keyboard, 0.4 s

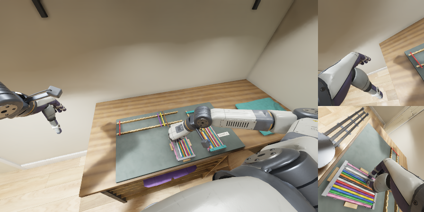R 92 573 303, 7 99 16, -99 9 -14, 0, tips 15 37 124, 16 55 125, 7 44 72, -10 40 64, -21 40 58. L -391 362 284, 0 100 0, 42 0 -91, 96, tips 15 12 123, 21 -106 124, 4 -106 125, -13 -107 122, -28 -104 102. Base. Camera 1431, 0 71 70, 100 0 0

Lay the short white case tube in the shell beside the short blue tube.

R> d1 f10 q1
